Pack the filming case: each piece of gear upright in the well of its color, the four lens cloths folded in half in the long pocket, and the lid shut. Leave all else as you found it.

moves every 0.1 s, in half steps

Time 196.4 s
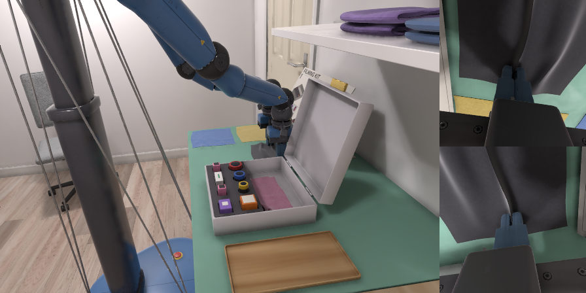C526 R547630481499600500600501507002e490532441 L543630516500600500401500489004e468545515

R496462501500496500500 L492464501500500500495
R492454499500494500500 L490454500
R490448498 L488450498
R486448498500498500500 L486448498
R482448499 L482448499
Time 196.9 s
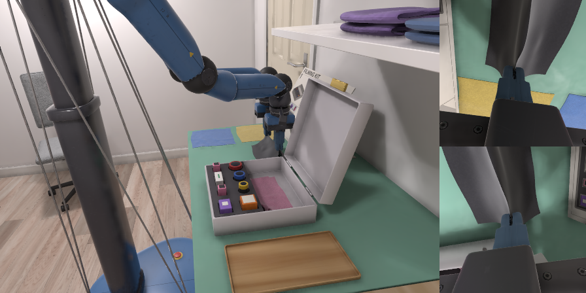C526 R545617481500600500599500510002e481539436 L540618516500600500401500489002e461548515

R475448498 L477448497
R469452495 L469452495
R465456493 L463456493
R461458494 L461458494
R459460494 L461460494
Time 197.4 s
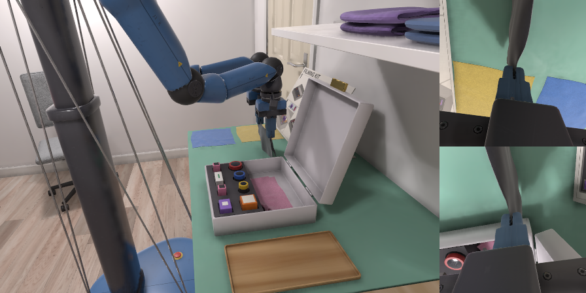C526 R537605480500600500599500510002e472545431 L533606515500600500401500489002e452551515

R461466494 L461466494
R465468493 L465470493
R473474494 L471474494
R479480497 L477480497
R486486498 L486486498
